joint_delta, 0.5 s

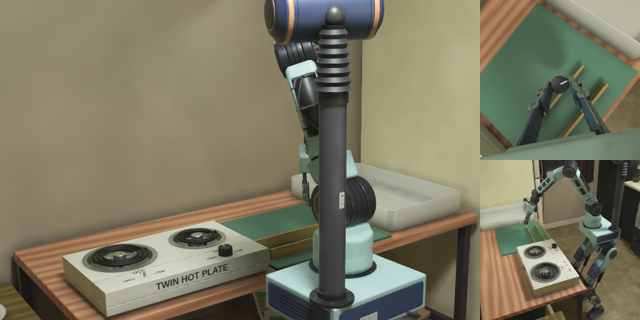R joints 2 27 -39 113 39 24 -28, 483 -325 125, 33 -28 -90, -64 -77 0, 36. Torso joints 349. Base. Camera -1010 1008 741, 79 -56 -24, -58 -81 -3

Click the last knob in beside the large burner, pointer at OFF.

R496370603637482454346488
